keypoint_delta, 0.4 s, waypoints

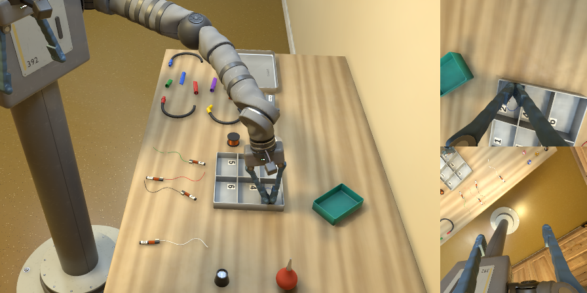R -358 487 798, 0 100 0, -49 0 -87, 124. L 158 905 865, 18 97 -15, -98 19 3, 0. Camera 944, 2 64 76, 100 -3 0

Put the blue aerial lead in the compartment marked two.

R500500500 L505511548496501500505499500
